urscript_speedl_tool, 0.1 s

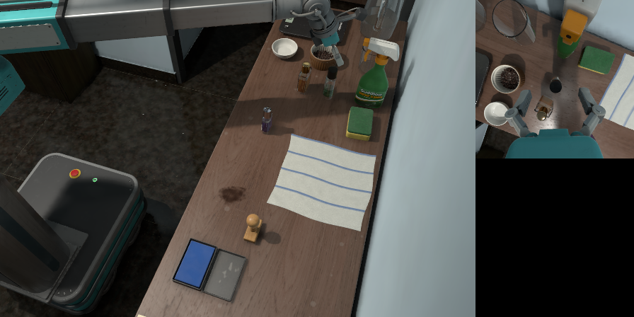R 249 788 886, 44 90 4, 10 -1 -100, 70. Camera 953, -3 82 57, 100 3 0

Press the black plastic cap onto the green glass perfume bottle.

speedl(in_tool([-0.012, 0.000, 0.021, 0.00, 0.00, 0.00]), a=5)
rq_move(2)
